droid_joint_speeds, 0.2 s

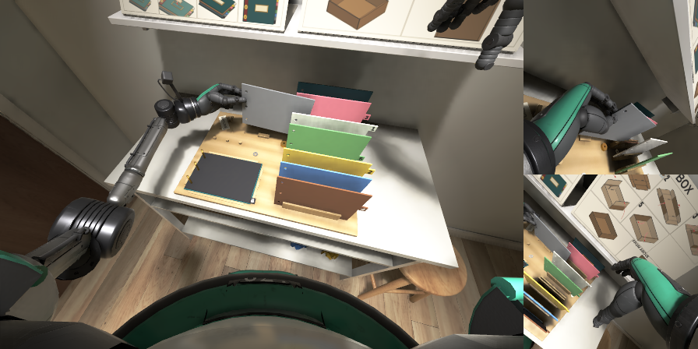R joints 109 76 -67 123 -94 94 -134, 413 -268 412, 0 0 -100, 100 0 0, 96, tips 15 -12 123, 21 106 124, 4 106 125, -13 107 122, -28 104 102. L joints 37 19 -18 65 109 -54 4, 610 71 179, -14 -99 -7, -99 14 0, 0, tips 15 -41 123, 24 -52 125, 6 -52 124, -10 -41 57, -22 -42 52. Torso joints 303. Base. Head 1 52. Camera 103 2 526, 55 1 -83, 2 -100 0

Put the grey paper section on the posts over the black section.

[0.00, 0.00, 0.00, 0.00, 0.00, 0.00, 0.00, 0.00, 0.000, 0.000, 0.000, 0.000, 0.000, 0.000, 0.000, 0.000, 0.000, 0.000, 0.000, 0.000, 0.000, 0.000, 0.000, 0.25, 0.20, 0.20, -0.52, 0.13, -0.47, -0.18, 1.00, 0.000, 0.000, 0.000, 0.000, 0.000, 0.000, 0.000, 0.000, 0.000, 0.000, 0.000, 0.000, 0.000, 0.000, 0.000, 0.000, 0.000, 0.000, 0.00, 0.00, 0.00]
